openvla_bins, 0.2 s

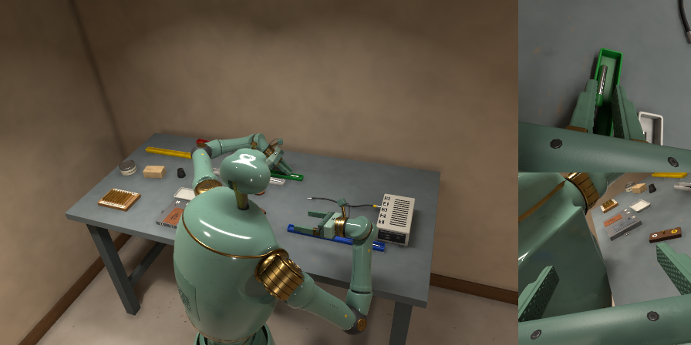R 160 169 1453, -86 -9 50, 50 -33 80, 110. L 143 -7 1982, 74 66 13, -37 56 -74, 18. Base. Camera 1196, -10 -81 -58

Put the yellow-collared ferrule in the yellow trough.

128 128 128 128 128 128 255 128 128 128 128 128 128 43 128 128 128
